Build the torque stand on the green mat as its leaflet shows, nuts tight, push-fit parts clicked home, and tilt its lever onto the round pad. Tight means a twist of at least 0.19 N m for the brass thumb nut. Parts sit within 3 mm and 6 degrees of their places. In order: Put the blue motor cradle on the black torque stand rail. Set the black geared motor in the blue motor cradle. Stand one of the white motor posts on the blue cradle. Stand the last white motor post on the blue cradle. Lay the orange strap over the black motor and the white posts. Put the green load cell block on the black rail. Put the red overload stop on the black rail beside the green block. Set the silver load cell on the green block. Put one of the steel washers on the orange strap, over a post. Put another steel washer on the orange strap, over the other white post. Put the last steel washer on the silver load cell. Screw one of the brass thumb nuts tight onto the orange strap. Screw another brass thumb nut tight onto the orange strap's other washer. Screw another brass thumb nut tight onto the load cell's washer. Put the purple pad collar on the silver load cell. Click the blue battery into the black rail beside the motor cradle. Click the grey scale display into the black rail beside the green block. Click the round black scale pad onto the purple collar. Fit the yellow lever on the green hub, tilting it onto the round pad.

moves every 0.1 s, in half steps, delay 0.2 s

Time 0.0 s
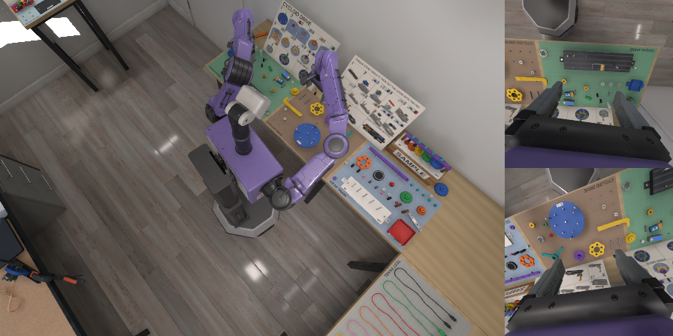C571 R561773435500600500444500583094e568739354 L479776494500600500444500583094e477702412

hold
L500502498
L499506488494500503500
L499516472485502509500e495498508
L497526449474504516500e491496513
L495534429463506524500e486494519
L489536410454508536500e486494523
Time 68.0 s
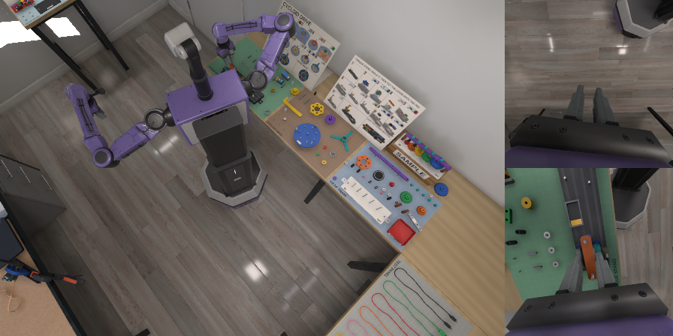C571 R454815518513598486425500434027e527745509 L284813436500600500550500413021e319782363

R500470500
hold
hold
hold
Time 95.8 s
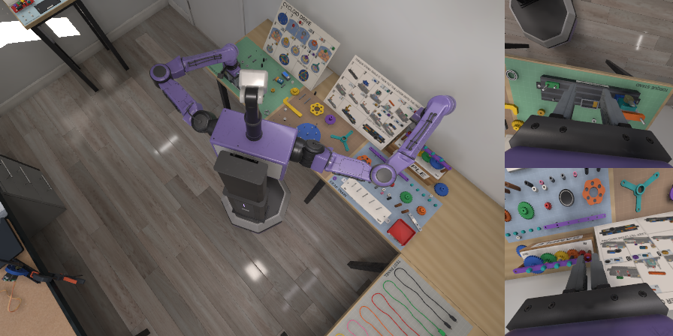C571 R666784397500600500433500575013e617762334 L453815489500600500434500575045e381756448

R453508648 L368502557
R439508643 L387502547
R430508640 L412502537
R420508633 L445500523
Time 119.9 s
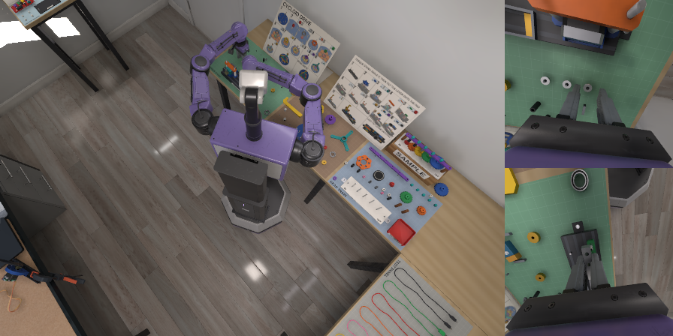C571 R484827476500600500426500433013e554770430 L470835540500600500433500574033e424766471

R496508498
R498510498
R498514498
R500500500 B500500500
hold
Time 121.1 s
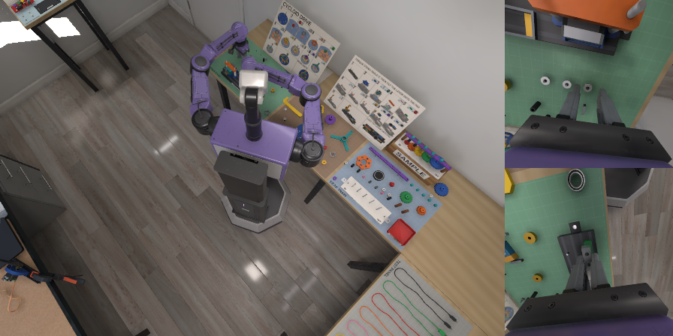C571 R483827476500600500426500433013e554770430 L470835540500600500433500574033e424766471

R498500498
R500504498
R500508498
R500510498
R500512500
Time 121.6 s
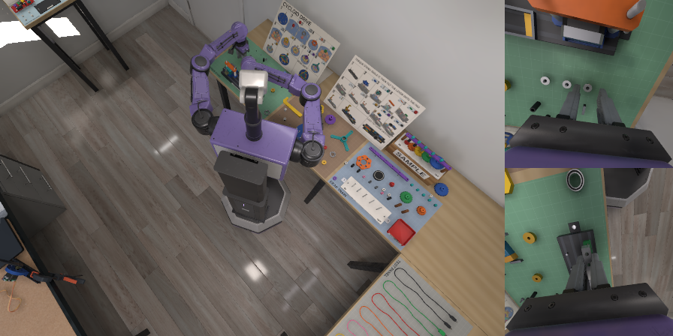C571 R483827475500600500426500433013e554770430 L470835540500600500433500574033e424766471

R500512500
R500514500
R500514500
R500514500
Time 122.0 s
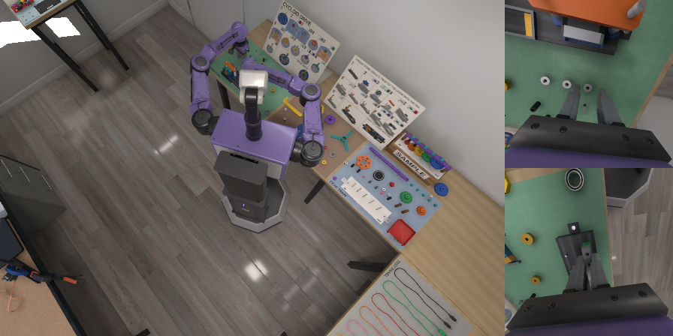C571 R483829475500600500426500433013e554771430 L470835540500600500433500574033e424766471

R500510500
R500510498
R500508498
R500510500
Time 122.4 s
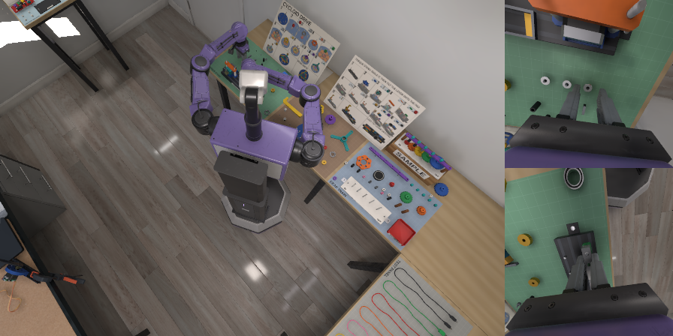C571 R483831475500600500426500433013e554772430 L470835540500600500433500574033e424766471

R500510500
R500510500
R500512500e498516500
R500510500e498516500
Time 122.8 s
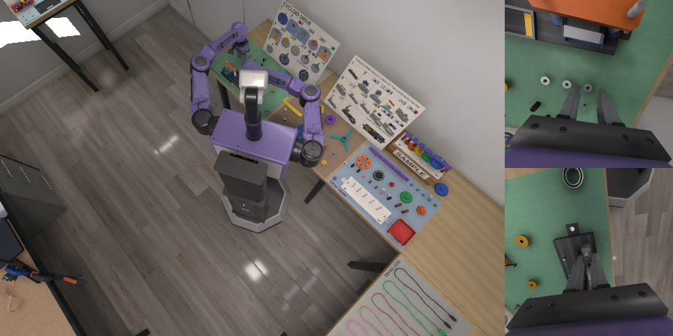C571 R483833475500600500426500433013e553772430 L470835540500600500433500574033e424766471

R500510500e498514500
Re500504500
hold
hold
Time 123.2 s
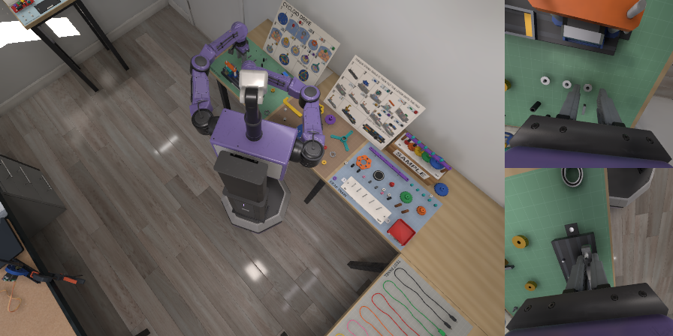C571 R483834475500600500426500433013e553774430 L470835540500600500433500574033e424766471

hold
R500502500500500500510 L500510500
R500502500500500500508 L500522498
L500530498
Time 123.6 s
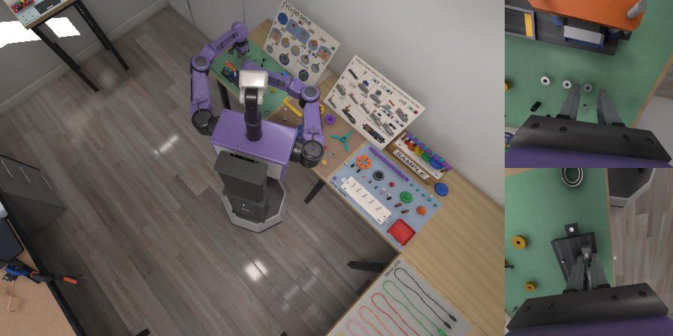C571 R483835475500600500426500433023e553774430 L470835540500600500433500574033e424766471

L502530498
L502524498
R500498498 L502516500500500500476
R500484498 L500508500
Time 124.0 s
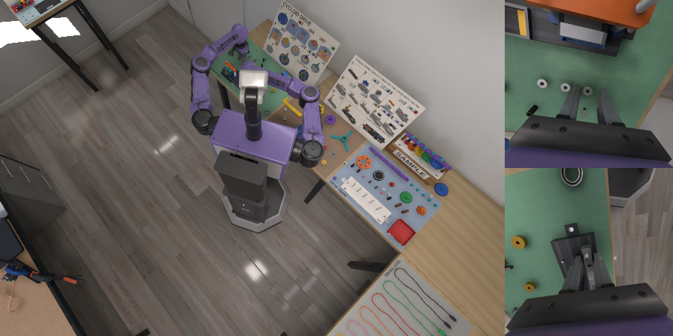C571 R483835475500600500426500433021e553774430 L470839540500600500433500574033e425768471

R500470500
R500458500
R500456500 L500502500
R500466500
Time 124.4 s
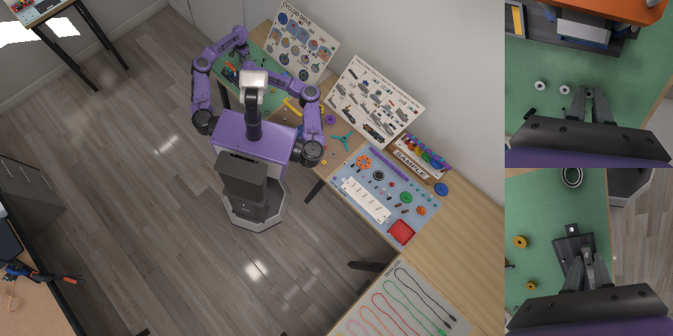C571 R483831475500600500426500433021e554772430 L470841540500600500433500574017e425768471

hold
hold
L500500500
L500486500
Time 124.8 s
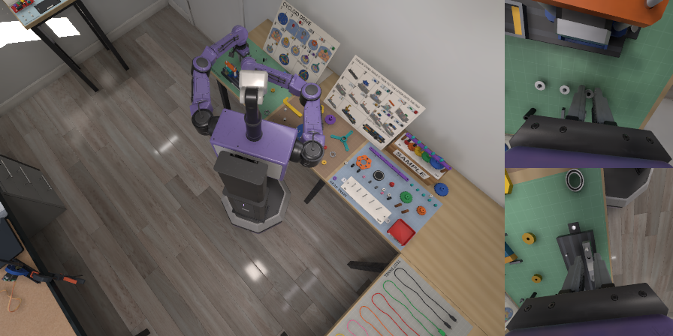C571 R483827475500600500426500433021e554769430 L470841540500600500433500574017e425768471

L498466500
L491434493
L477408486
L457400470e429450483
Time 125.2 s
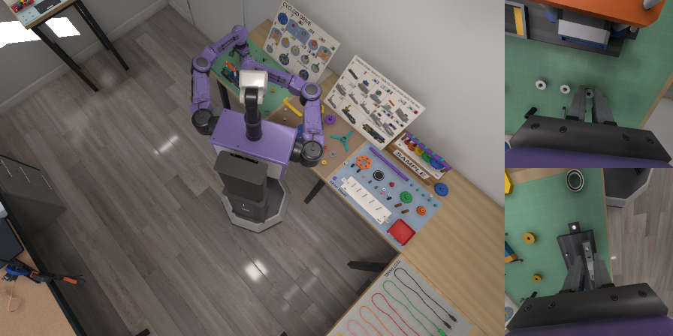C571 R483827475500600500426500433021e554769430 L470837540500600500433500574017e424766471

L436406455e406454473
L419422446e391464463
Re500508500 L411438441
L423460448
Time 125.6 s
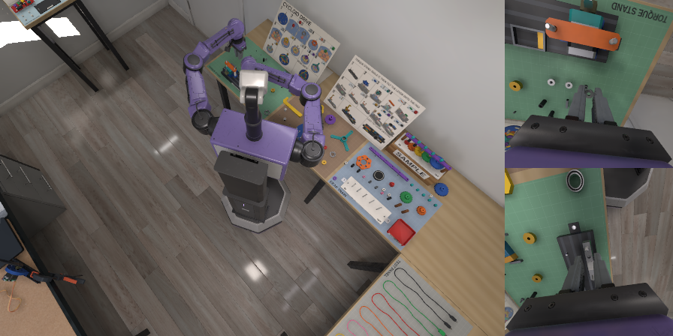C571 R483827475500600500426500433021e554769430 L462822534500600501433499574017e411758467

L442482458
L464496474
hold
hold
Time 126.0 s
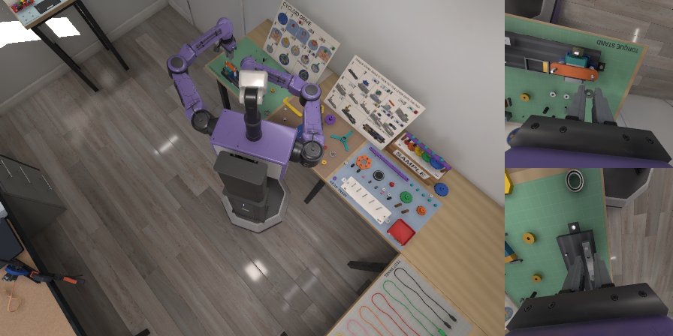C571 R483827475500600500426500433021e554770430 L451817527500600501433499574017e398756462

hold
hold
hold
L498500498
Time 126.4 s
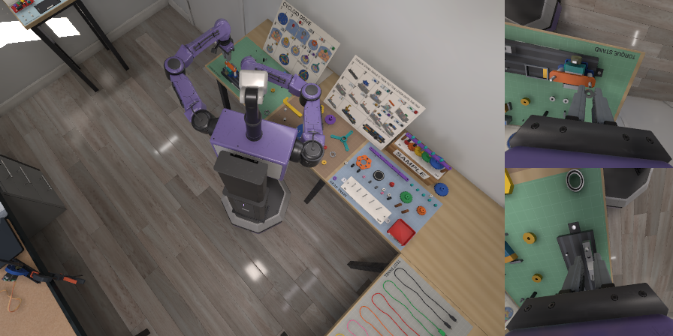C571 R483827475500600500426500433021e554770430 L450817526500600500433500574017e398756461

L494500495
L493502493
L491502491
L491504493
L493506493
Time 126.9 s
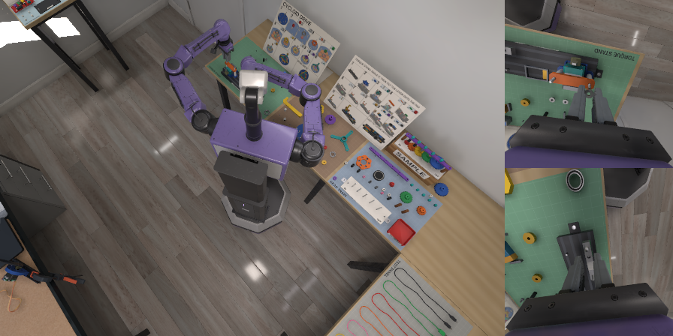C571 R483827475500600500426500433021e554770430 L449818526500600500433500574017e396756461

L494506495
L498508498
L498508500
L500510500
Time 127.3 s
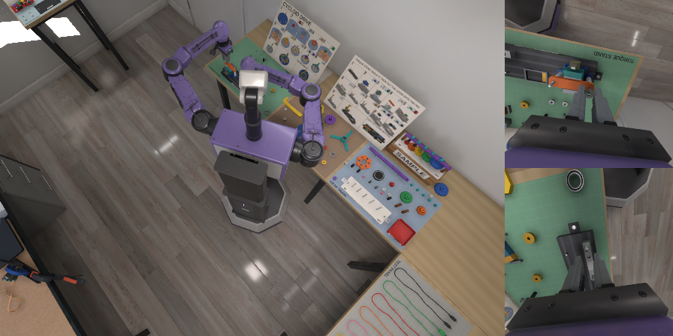C571 R483827475500600500426500433021e554770430 L448819525500600500433500574017e395757460

L500512500
L500514500
L500514500
L500512500
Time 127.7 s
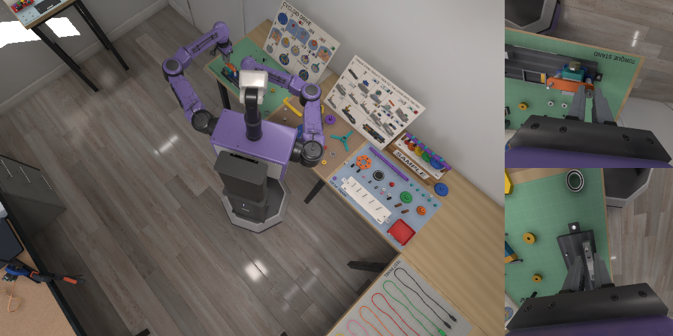C571 R483827475500600500426500433021e554770430 L448821525500600500433500574017e395757460

L500512500
L500510500
hold
L500504500
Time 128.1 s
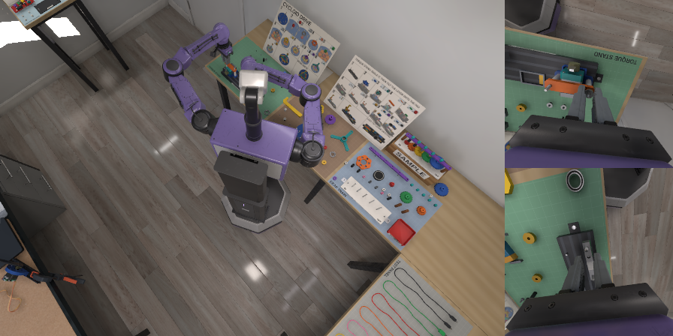C571 R483827475500600500426500433021e554770430 L448822525500600500433500574017e395758460

hold
hold
hold
L500500500500500500510
L500500500500500500508
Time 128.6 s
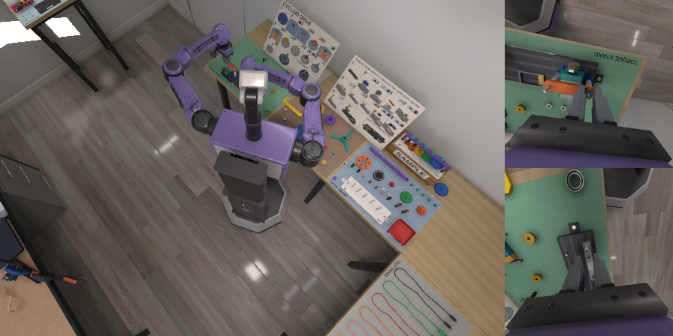C571 R483827475500600500426500433021e554770430 L448823525500600500433500574017e395758460

hold
hold
L500496500
L500484500
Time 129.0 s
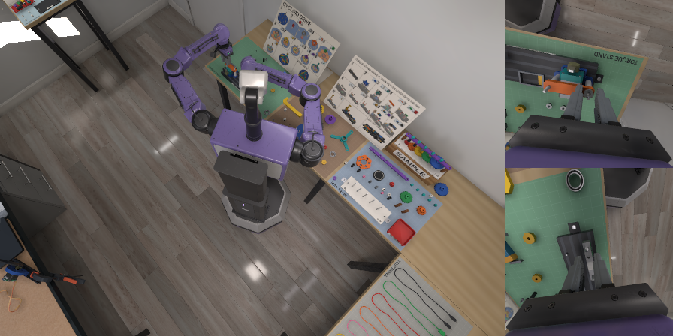C571 R483827475500600500426500433021e554770430 L448823525500600500433500574025e395758460

L502464500
L516442502
L532432505500500500503
L557466512e544490522
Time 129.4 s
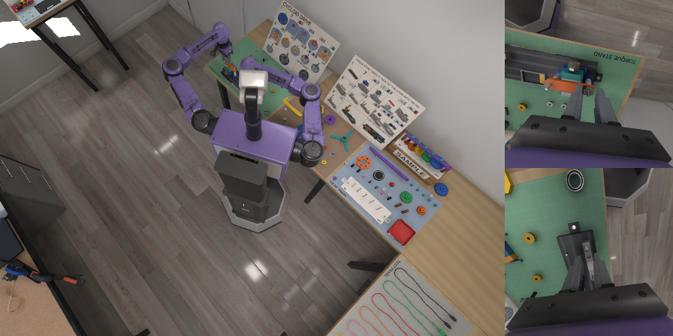C571 R483827475500600500426500433021e554770430 L449819525500600500433500574025e396756460

L579514518
L590558521
L594582523500500500503
L594590523
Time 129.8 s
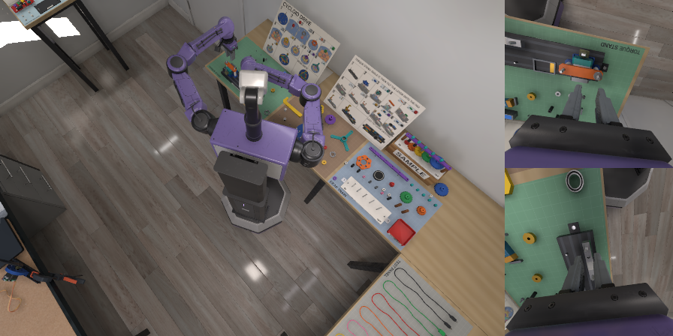C571 R483827475500600500426500433021e554770430 L459817527499600500433500574028e404755464

L588588521
L575574516
L557558512
L535536508
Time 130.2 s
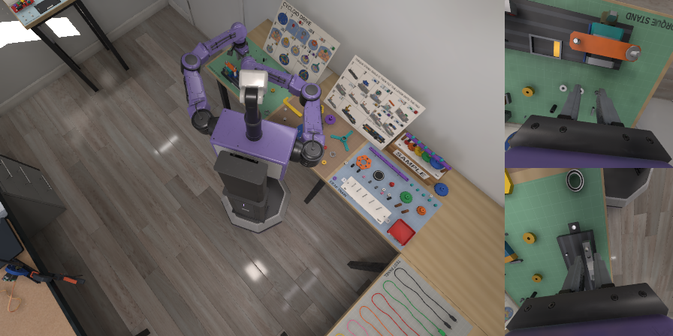C571 R483827475500600500426500433021e554770430 L473830531499600499433500574031e418761470

hold
hold
L502502500
hold
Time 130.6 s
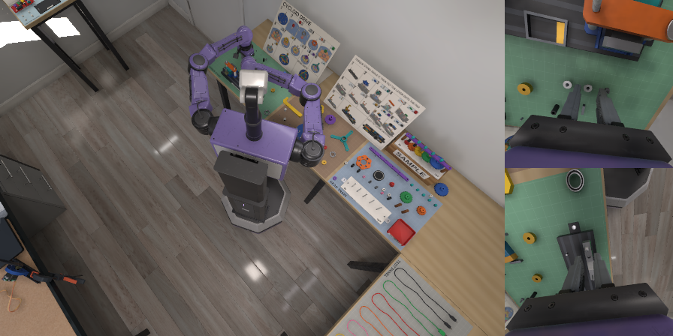C571 R483827475500600500426500433021e554770430 L477835532499600500433500574031e423763470

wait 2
L500510500
L500522500e502518502
L502530498
L502530500
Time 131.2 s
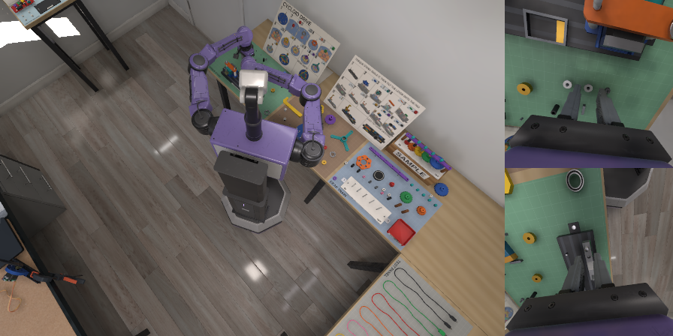C571 R483827475500600500426500433021e554770430 L477836532500600500433500574031e423764471

L500524500
L500516500
hold
hold
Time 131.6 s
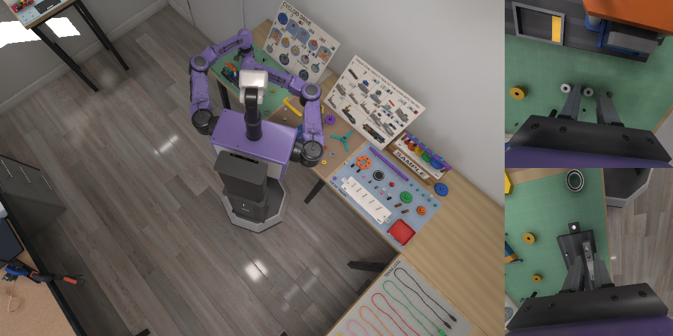C571 R483827475500600500426500433021e554770430 L477841532500600500433500574031e423766471

hold
L500500500500502500478
hold
hold
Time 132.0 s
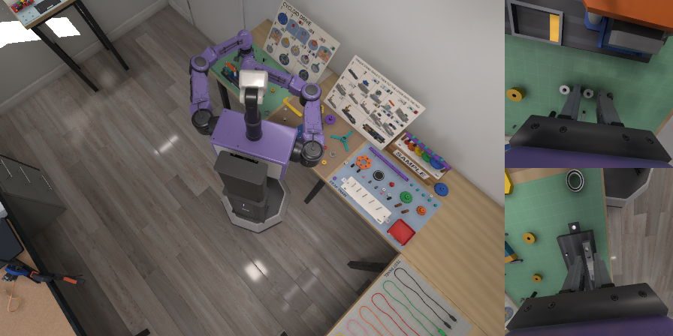C571 R483827475500600500426500433021e554770430 L477841532500600500433500574026e423766471

hold
L500498498
L500484498
L498464498
L493432491
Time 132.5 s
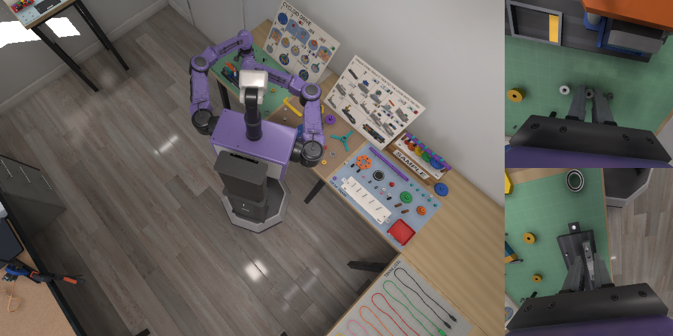C571 R483827475500600500426500433021e554770430 L477841532500600500434500575017e423766471

L484410480
L466402458e432450479
L450406439e410456471
L437420423
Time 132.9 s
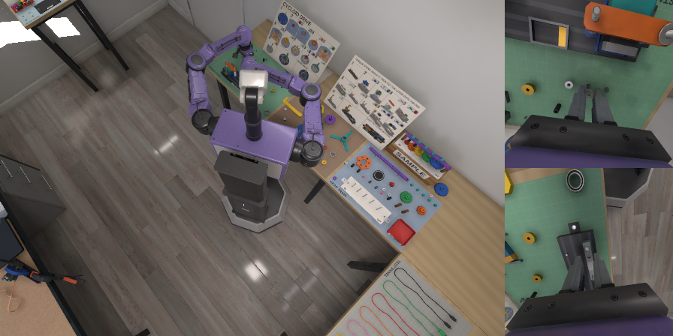C571 R483827475500600500426500433021e554770430 L474827528500600501434499575017e418759469

L432436419
L441462428
L453484443
L474496463
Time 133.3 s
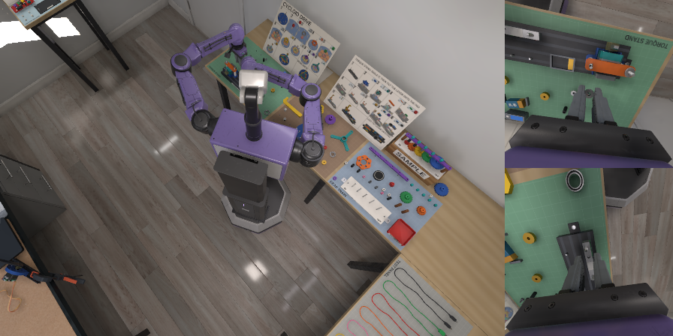C571 R483827475500600500426500433021e554770430 L464817516500600501434499575017e402754463

hold
hold
L498500498
hold
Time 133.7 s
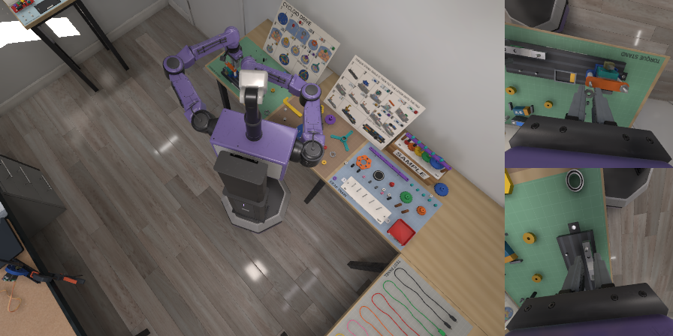C571 R483827475500600500426500433021e554770430 L462817513500600500434500575017e397754461

hold
L498500500
L494502497
L493504493
L491504493
L491504493
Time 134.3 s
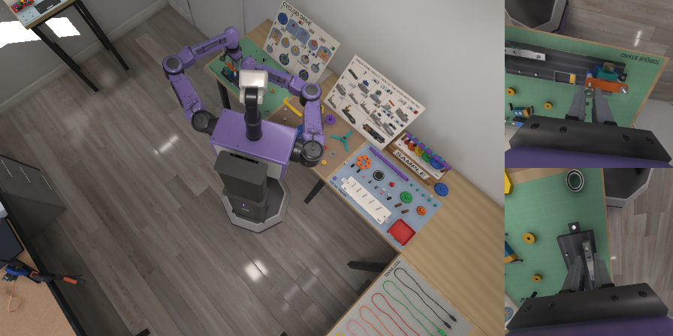C571 R483827475500600500426500433021e554770430 L461818513500600500434500575017e397754460

L493506493
L494506495
L498508498
L498508500
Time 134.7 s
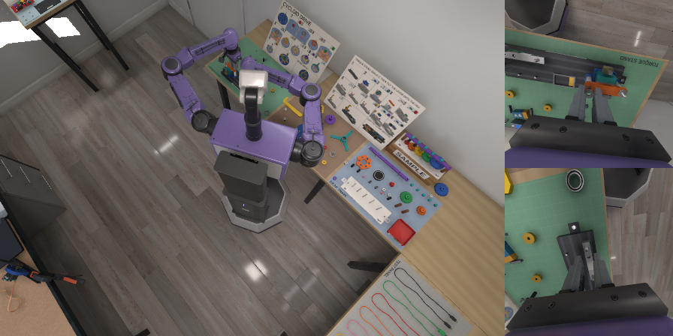C571 R483827475500600500426500433021e554770430 L460818512500600500434500575017e395754459

L500510500
L500512500
L500514500
L500514498
